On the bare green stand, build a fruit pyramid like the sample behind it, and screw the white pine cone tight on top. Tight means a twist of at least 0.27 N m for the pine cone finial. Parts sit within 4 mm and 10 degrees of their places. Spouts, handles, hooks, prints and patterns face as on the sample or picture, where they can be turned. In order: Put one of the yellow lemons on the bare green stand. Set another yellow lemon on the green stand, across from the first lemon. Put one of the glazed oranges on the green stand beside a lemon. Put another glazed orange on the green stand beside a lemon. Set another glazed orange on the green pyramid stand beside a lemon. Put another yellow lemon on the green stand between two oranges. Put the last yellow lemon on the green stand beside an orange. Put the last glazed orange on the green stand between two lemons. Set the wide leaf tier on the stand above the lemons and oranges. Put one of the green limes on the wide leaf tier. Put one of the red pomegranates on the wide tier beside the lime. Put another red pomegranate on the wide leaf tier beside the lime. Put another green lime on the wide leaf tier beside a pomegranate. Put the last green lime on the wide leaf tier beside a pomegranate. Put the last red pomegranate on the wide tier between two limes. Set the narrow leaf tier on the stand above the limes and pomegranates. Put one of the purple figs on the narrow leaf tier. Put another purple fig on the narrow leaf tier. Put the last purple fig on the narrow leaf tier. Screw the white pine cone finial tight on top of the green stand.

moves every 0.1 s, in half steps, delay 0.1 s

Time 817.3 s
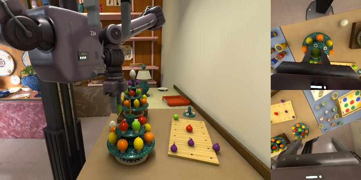C515 R488487328500600500460500409110e412418314 L479556381500600501533499595030e523456432

hold
L499518503
L499536503
L499544503
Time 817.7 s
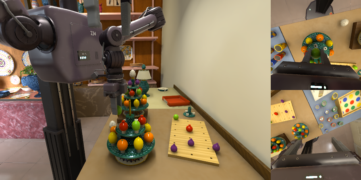C515 R487487328500600500460500409110e412418314 L479559381500600501532499595030e523457431

L499544503
L499534503
L498522504
L498518504
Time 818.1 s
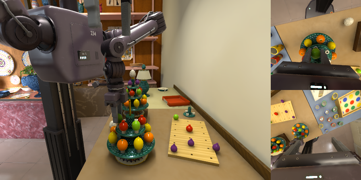C515 R488487328500600500460500409110e412418314 L479567381500600501532499595030e523463429

L499516503
L499510503
hold
L499504503498500501500
